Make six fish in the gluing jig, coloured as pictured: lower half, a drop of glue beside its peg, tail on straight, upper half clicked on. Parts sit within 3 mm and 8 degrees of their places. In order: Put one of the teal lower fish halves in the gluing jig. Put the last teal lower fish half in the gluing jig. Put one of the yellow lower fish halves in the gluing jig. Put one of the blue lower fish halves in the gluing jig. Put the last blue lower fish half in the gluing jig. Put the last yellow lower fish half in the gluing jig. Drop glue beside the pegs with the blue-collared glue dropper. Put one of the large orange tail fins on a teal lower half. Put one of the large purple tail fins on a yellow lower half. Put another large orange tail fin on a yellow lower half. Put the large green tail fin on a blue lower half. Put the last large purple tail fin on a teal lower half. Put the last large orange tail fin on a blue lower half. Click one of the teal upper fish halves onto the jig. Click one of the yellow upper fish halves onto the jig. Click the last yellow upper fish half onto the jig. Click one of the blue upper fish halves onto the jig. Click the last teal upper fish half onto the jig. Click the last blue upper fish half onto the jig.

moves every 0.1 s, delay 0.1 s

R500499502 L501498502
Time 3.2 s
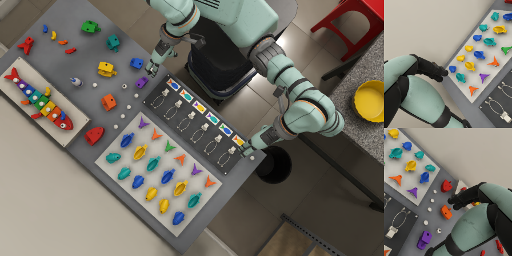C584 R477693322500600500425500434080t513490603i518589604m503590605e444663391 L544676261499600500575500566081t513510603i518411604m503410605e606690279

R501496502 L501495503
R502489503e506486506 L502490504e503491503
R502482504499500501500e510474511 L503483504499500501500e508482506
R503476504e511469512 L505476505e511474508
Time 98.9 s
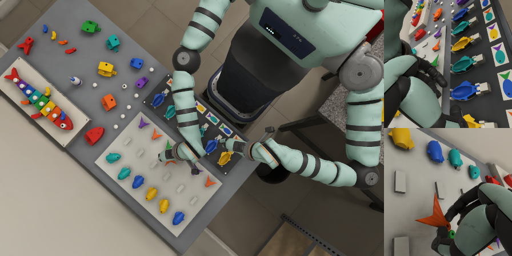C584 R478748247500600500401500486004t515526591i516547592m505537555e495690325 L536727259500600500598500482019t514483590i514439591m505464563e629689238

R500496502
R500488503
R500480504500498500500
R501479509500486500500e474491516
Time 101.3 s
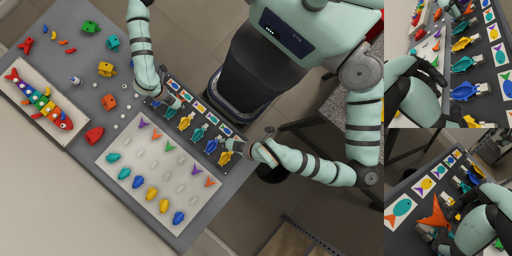C584 R485744299506600506577499436004t515526591i516547592m505538554e459688381 L535727259500600499598499482019t514483590i514439591m505464563e629689238

hold
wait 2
R501499500
R501499499500500501500
hold
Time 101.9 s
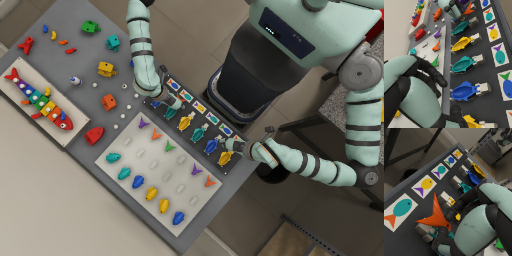C584 R485745299506600507577500436004t515526591i516547592m505538554e459688380 L535727259500600499598500482019t514483590i514439591m505464563e629689238

hold
hold
R501503500492503501500
R501508500486505503500
R501509501490504502500t501504498
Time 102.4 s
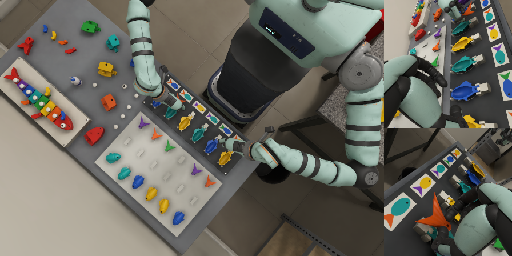C584 R485745298505600502576498435004t515526591i516547592m505538554e459689382 L535727259500600500598500482019t514483590i514439591m505464563e629689238

R501508501
R501506500
R501504500
R501503500
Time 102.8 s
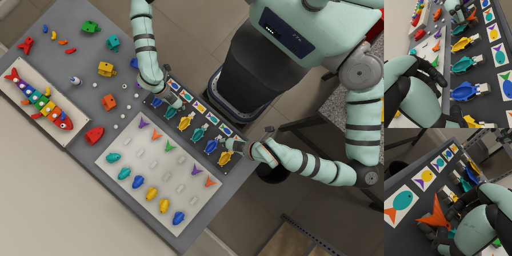C584 R485749298503600493574493433004t515526591i516547592m505538554e460693386 L535727259500600499598499482019t514483590i514439591m505464563e629689238

R501502501
hold
hold
hold
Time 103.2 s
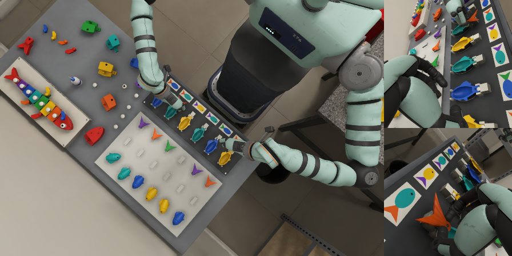C584 R485751298503600493574493433004t515526591i516547592m505538554e460694386 L535727259500600499598500482019t514483590i514439591m505464563e629689238

Lt500501501i500499502
Lt500505506i500493508m500499509
Lt501514513i501483513m499492527
Lt500521512i504476509m499468539
Lt501522506i506482504m500450531
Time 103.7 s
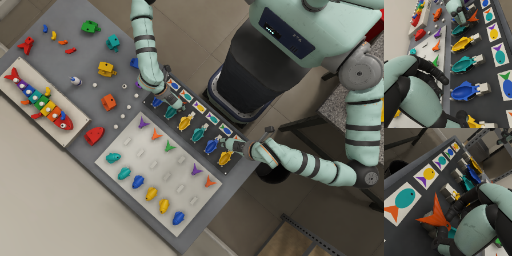C584 R485751298503600493574493433004t515526591i516547592m505538554e460694386 L535727259500600499598500482037t514492601i514425603m504461582e629689238

Lt499514501i505493501m501456515
Lm501475502
Lt498502499i501499500m501491499
hold
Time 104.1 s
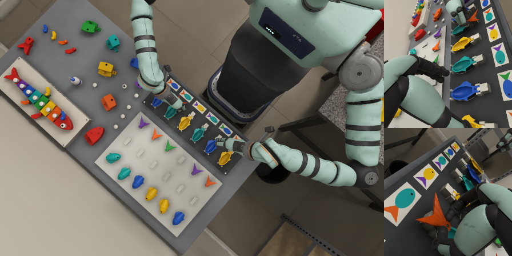C584 R485751298503600493574493433004t515526591i516547592m505538554e460694386 L535727259500600499598500482081t514509603i520413605m505412606e629689238

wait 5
Rt501504499i501495497
Rt500502500i500498499
R500499500501500500500t500499500i500501500
hold
